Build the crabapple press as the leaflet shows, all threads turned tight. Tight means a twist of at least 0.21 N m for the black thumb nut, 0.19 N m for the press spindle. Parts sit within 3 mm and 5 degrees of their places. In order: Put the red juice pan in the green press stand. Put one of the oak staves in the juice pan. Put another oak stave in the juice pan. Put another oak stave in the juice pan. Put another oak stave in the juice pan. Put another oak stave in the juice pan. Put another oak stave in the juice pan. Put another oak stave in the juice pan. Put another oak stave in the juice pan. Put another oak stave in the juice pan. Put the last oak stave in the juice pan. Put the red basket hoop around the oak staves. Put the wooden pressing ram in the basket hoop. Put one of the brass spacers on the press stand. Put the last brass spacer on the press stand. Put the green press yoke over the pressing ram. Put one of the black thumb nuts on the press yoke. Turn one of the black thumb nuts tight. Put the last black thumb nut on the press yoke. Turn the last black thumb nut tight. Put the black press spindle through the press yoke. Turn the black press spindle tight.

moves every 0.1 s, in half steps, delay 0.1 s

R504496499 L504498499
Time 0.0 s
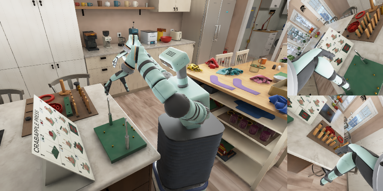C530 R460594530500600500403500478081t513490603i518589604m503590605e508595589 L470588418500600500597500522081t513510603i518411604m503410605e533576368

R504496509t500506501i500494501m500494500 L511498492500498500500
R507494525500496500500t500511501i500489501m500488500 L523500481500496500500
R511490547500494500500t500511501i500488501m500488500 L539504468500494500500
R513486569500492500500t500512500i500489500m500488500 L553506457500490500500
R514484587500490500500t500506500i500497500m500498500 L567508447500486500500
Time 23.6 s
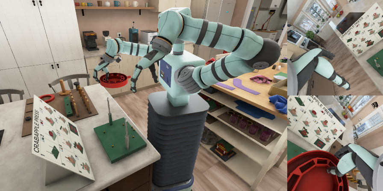C530 R444589450505600503405506469029t511516605i516558605m503558605e456558529 L503555368500600500578500563081t513510603i518411604m503410605e593530371

R524478402
R524486402498502498500
R523502404497502496500
R520528413497502496500
R517552426498502498500
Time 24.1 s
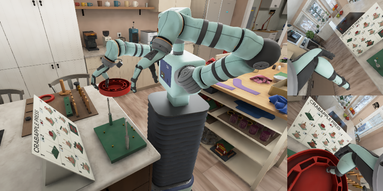C530 R450586421506600503405507471029t513517605i516558605m503558605e464555501 L503555368500600500578500563081t513510603i518411604m503410605e593530371

R510574445500502498500
R508588466500502498500
R505598485498502498500t504546475
R501602496497502496500
R500602502e502546498
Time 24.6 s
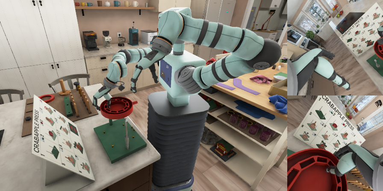C530 R453608407506600503404507473029t514517605i516558605m503558605e471567488 L503555368500600500578500562081t513510603i518411604m503410605e592530371

R501598504e505522493
R501588506500502498500e508512490
R501574506e510518488
R501554504
R501534504
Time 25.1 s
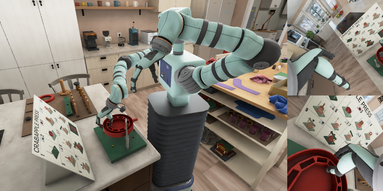C530 R453633407507600503404507474029t514517605i516558605m503558605e473575486 L503555368500600500578500563081t513510603i518411604m503410605e593530371

R503514506
hold
hold
hold
hold
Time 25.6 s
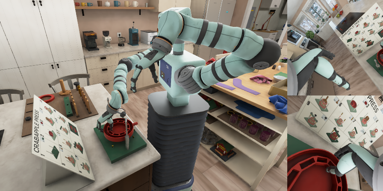C530 R453641407507600502404507474029t514517605i516558605m503558605e473578486 L503555368500600500578500562081t513510603i518411604m503410605e593530371

Rt503546475
hold
R501494506
hold
R503494506
hold
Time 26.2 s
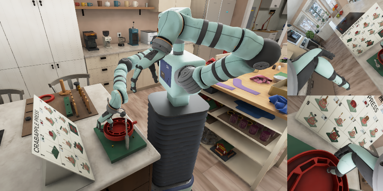C530 R453641407507600502404507474029t511517604i516558605m503558605e473578486 L503555368500600500578500562081t513510603i518411604m503410605e593530371

hold
R500506500
R498520498
R498522500500502498500
R500518502
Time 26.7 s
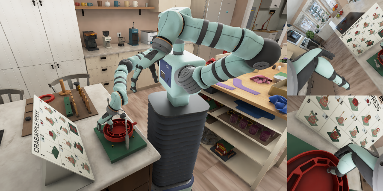C530 R453644407507600502404508474029t511517604i516558605m503558605e474580486 L503555368500600500578500562081t513510603i518411604m503410605e593530371

R500516502500500500500
R503512504
R503504504
R503498504
hold
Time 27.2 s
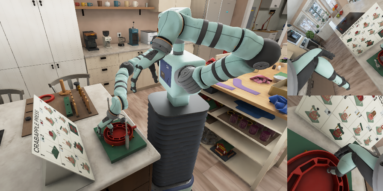C530 R452649406506600502403507475029t511517604i516558605m503558605e475583485 L503555368500600500578500562081t513510603i518411604m503410605e593530371

hold
R503498504500500500500t504538484i501477492m501488496
Rt501514497i500492498m500496499
R501498504500500498500t500499500i499500500m500501500
Rt499499500i499501500m500501500
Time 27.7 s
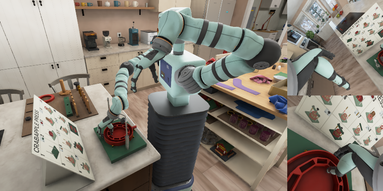C530 R452649407505600502403506475030t511516605i518558605m503559605e475584485 L503555368500600500578500562081t513510603i518411604m503410605e592530371

Rt500499500i499502500m500502500
Rt500499499i499503500m500502500
Rt500496499i499506500m500506500
Rt501492499i500511500m500510500
R502496502t501492500i501511500m501511500
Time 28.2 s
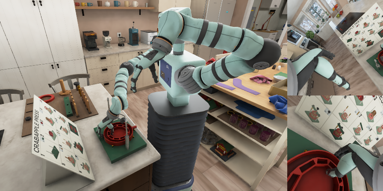C530 R452649407506600502403507475039t511512604i516564605m502563605e475584485 L503555368500600500578500562081t513510603i518411604m503410605e592530371

Rt501495501i502506500m501507500
Rt501499501
hold
Rt501502500
hold
Rt500501500
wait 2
R501480504t500505500i500495500m500494500
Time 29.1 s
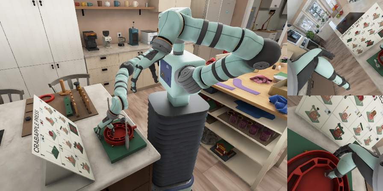C530 R452649406507600502403507475052t513507605i518571605m503572605e475584485 L503555368500600500578500562081t513510603i518411604m503410605e592530371

R501460504t500511500i500489500m500489500
R494438509500498500500t500511500i500488500m500488500
R485424517498494500500t500511500i500489500m500490500
R464428535498490502500t500504500i500495500e463454540
R441440554500490502500t500503500i500497500
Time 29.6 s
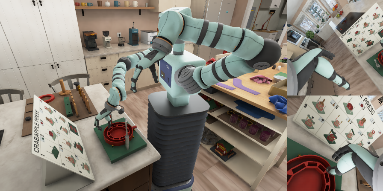C530 R450636409506600501404506471027t513519605i518558605m503559605e471577488 L503555368500600501578500562081t513510603i518411604m503410605e592530371

R429456564500492502500t500502499i500498499
R425470569498492502500t501510498i500493499m500496499
R426476573498492502500t500503499i500498499m500499499
R431478578500492500500t501510498i500494499m500496499
R438480583500492500500t499497501i500503501m500501501
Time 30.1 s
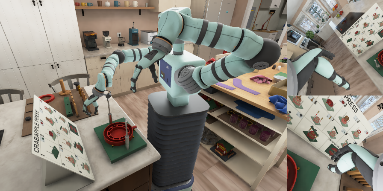C530 R430626427504600501407504464016t513525604i518553604m503555605e460571507 L503555368500600501578500562081t513510603i518411604m503410605e593530371

R443480588498492502500
R451480595498492502500
R460480599500492502500i500502500m500501500e488490590
R464484600500492502500e497486592
R468490600500492500500t500499500e503494591
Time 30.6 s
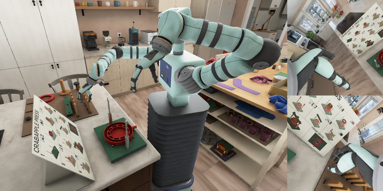C530 R416622449502600500410502457020t513523604i518556605m503556606e454569532 L503555368500600501578500562081t513510603i518411604m503410605e593530371

R473510593500492500500
R478536579500490502500
R487550549498492502500
R496556521498496500500
R499550506500498500500
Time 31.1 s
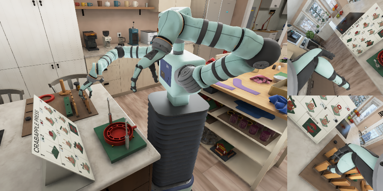C530 R409628470500600500414500450022t513522604i518556605m503556605e456573551 L503555368500600500578500562081t513510603i518411604m503410605e593530371

R502536500
R504518499
R502504502
hold
hold
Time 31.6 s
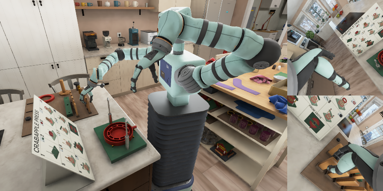C530 R409637471500600500414500449022t513522604i518556605m503556605e456578551 L503555368500600500578500562081t513510603i518411604m503410605e593530371

Rt501506500i500495500m500494500
Rt501510500m500492499
Rt501510500i500494500m500492499
Rt501510499i500493499m500491497
Rt501508499i500493499m500491497
Rt501513496i500492498m500491496
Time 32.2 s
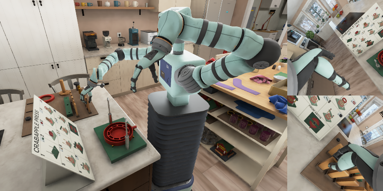C530 R409637471500600500414500449007t514530605i518551605m503549605e456578551 L503555368500600500578500562081t513510603i518411604m503410605e593530371

Rt501518494i500492498m501490496
Ri499491497m501490494
Rt500519493
Rt500520493
Rt499520492m501490494
hold
R503494504
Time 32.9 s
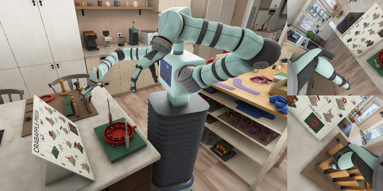C530 R409637471500600500414500449004t513530605i518548605m503547604e456578551 L503555368500600500578500562081t513510603i518411604m503410605e593530371

R503480504
R502460500500498500500
R507442495500488500500
R515430485500478500500
R534430463500470500500
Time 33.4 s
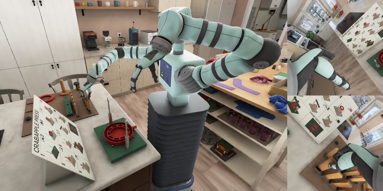C530 R410628470500600500417500444004t513530605i518548606m504547604e456574552 L503555368500600500578500562081t513510603i518411604m503410605e593530371

R550436440500468498500
R559448426500470498500
R566460420498472498500
R568468418498472498500
R568470418500472498500
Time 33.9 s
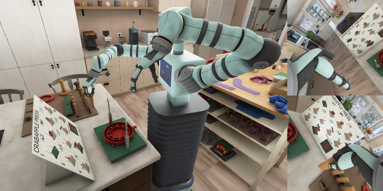C530 R424614451501600500436501423004t513530605i518548606m504547604e455567544 L503555368500600500578500563081t513510603i518411604m503410605e593530371

R568472418500472500500
R568472420498472500500
R568472420498470498500
R568472418498470498500
R568472418498472498500
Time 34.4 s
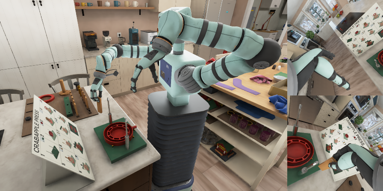C530 R443607428502600500460501408004t513531605i518548606m504547604e455565526 L503555368500600500578500563081t513510603i518411604m503410605e593530371

R568472420498472498500
R568474420498474500500
R566478420498476500500
R564490427498472498500
R554506439498468498500
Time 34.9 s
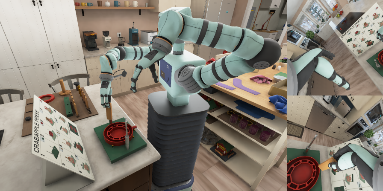C530 R461601405503600500485501401004t513531605i518548606m504547604e462564504 L503555368500600500578500563081t513510603i518411604m503410605e593530371

R532534464498476500500
R512560490498488500500
R503574504498494500500e499542496
R501574506
R501560504
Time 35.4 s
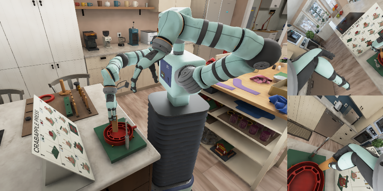C530 R467616398504600500500500400004t513531605i518548606m504547604e467573495 L503555368500600500578500562081t513510603i518411604m503410605e592530371

R502540502
R504520501
hold
hold
hold
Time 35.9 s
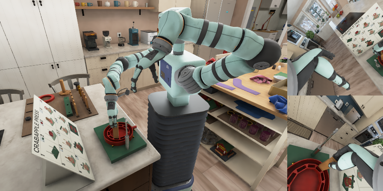C530 R467624398504600500500500400004t513531605i518548606m504547604e467579495 L503555368500600500578500563081t513510603i518411604m503410605e593530371

hold
hold
R501500504504496499500
R499506504506494497500
R500516502504496497500
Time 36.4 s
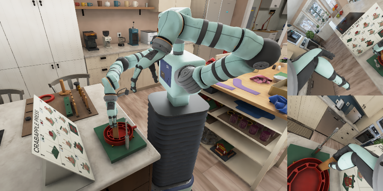C530 R467624398504600502502502400004t513531605i518548606m504547604e467579494 L503555368500600500578500562081t513510603i518411604m503410605e593530371

R500524502502498500500
R501526504
R501524504
R503514504
hold
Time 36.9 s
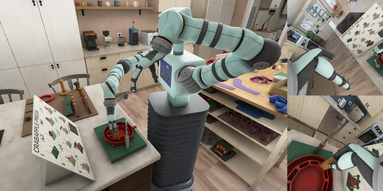C530 R466631398505600504504503400004t513531605i518548605m504547604e469583493 L503555368500600500578500562081t513510603i518411604m503410605e593530371

hold
hold
Rt496493500i500505500m500506500
Rt497493499i499505500
Rt498495498i499505500m501506499
Rt499493499i499505500m501506499
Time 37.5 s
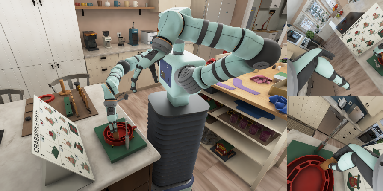C530 R467631398505600504503503400011t511527605i518551605m504550604e469583493 L503555368500600500578500562081t513510603i518411604m503410605e592530371

Rt499496500i500505500m500504501
Rt498498500i501503500m499502502
Rt499501500m499500502
hold
hold
R500478502t504499500m500502500
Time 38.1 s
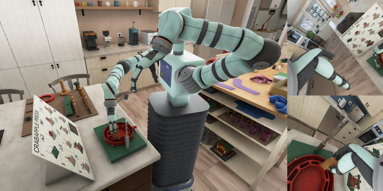C530 R467631398505600504503503400020t509523604i518557605m503555605e469583493 L503555368500600500578500562081t513510603i518411604m503410605e593530371

R501458504
R496442509500510500500
R485434517500520502500
R462440538500528502500
R438454558500530502500
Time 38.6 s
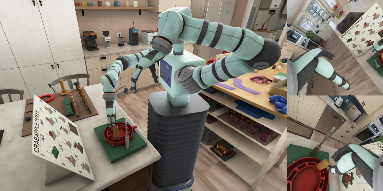C530 R465620400505600503496503400022t513522604i518557605m503557605e466576495 L503555368500600501578500562081t513510603i518411604m503410605e593530371

R424474571500528500500e467474563
R418488574500524500500
R418496574500524502500
R421500576500526502500
R425502579500526502500
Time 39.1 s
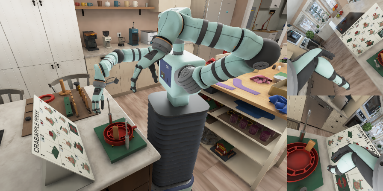C530 R444614417504600502470503405022t513522604i518557605m503557605e458570512 L503555368500600500578500562081t513510603i518411604m503410605e592530371

R430502582500526502500
R433502586500526502500
R435502589500526502500
R440504593500526502500
R445502596500526502500
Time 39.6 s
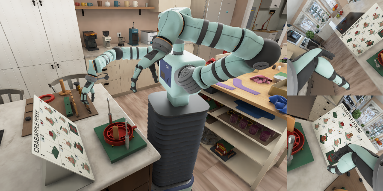C530 R424616440503600501447502415022t513522604i518557605m503557605e454570531 L503555368500600501578500562081t513510603i518411604m503410605e593530371

R449502597500524502500
R451504599500524502500e506492566
R456510600500524502500
R457518598500524502500
R461534587502528502500
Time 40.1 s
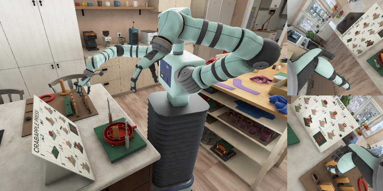C530 R410618466501600500429501430022t513522604i518557605m503557605e456569551 L503555368500600501578500562081t513510603i518411604m503410605e593530371

R469548571502532502500
R482556544500526502500
R493556518500516502500
R501548504500508500500
R502536502
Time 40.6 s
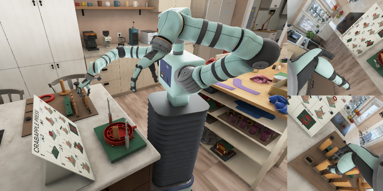C530 R402631482500600500415500448022t513522604i518557605m503557605e457575558 L503555368500600500578500562081t513510603i518411604m503410605e593530371

R502518502
R502504502
hold
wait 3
R502498500
hold
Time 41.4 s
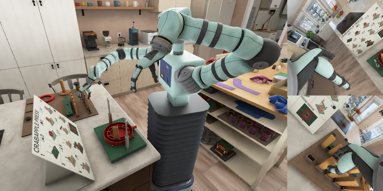C530 R402637481500600500414500449022t513522604i518557605m503557605e457578558 L503555368500600500578500562081t513510603i518411604m503410605e593530371

hold
hold
Rt500508501i501495500m500494501
Ri501494500m500493500
Rt500509500i500494500m500492499
Rt501510499i499493499m500491497
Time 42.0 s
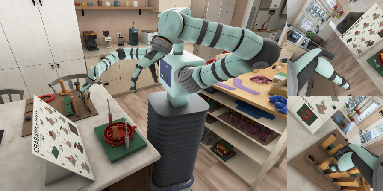C530 R402637481500600500414500449012t513528605i519552606m503552606e457578558 L503555368500600500578500562081t513510603i518411604m503410605e593530371

Ri499492498m500491497
Rt501511497i499491498m500491497
Rt502516494i499491497m501491496
Rt501519494m501490495
Rt501519493m501490494
Rt500520493
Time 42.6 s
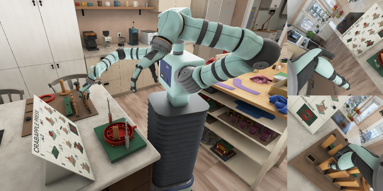C530 R402637481500600500414500449005t513530605i517548605m504547605e457578558 L503555368500600500578500562081t513510603i518411604m503410605e593530371

Rt500521492
hold
R502494502
R502478502
R502460500
R508438490500496500500
R518422476500490500500
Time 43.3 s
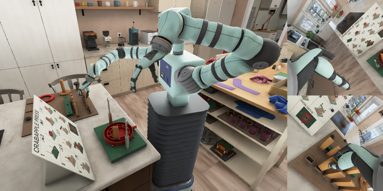C530 R402631481500600500414500449004t513531605i517549605m504547604e457576558 L503555368500600500578500562081t513510603i518411604m503410605e593530371

R536428453500486500500
R550440432498486500500e491466463
R558454420498490498500
R561464415500490498500
R563470415500490500500
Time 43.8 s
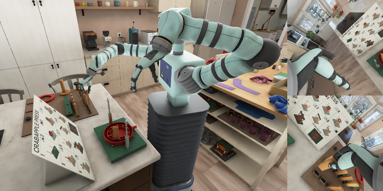C530 R414615464501600499420500440004t513531605i517549605m504547604e456567551 L503555368500600500578500563081t513510603i518411604m503410605e593530371

R563472415498490500500
R563474415498488498500
R563474415500488498500
R561472415500490500500
R563472415498490500500
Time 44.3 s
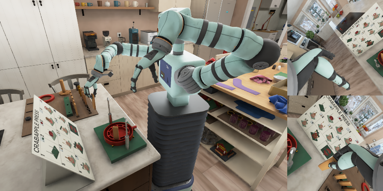C530 R431609440501600500427501432004t513531605i517549605m504547604e455562533 L503555368500600500578500563081t513510603i518411604m503410605e593530371

R563474415498488498500
R561474415498488498500
R563474415498490500500
R563476415498492500500
R563484415498490500500
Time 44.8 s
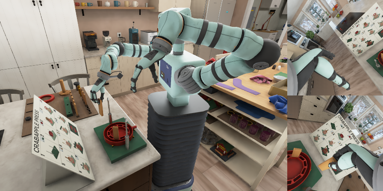C530 R448602415502600499434501425004t513531605i517549605m504547604e460559511 L503555368500600500578500563081t513510603i518411604m503410605e593530371

R561498421498488500500
R541530448496490501500
R520562478496492501500
R506578497e500542490
R501578504
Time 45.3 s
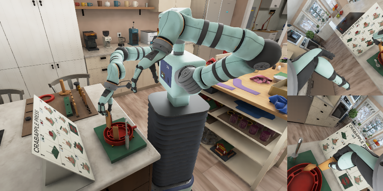C530 R459611400502600498441500419004t513531605i517549605m504547604e467563495 L503555368500600501578500563081t513510603i518411604m503410605e592530371

R501560504
R502542502500498500500
R502520502
hold
hold
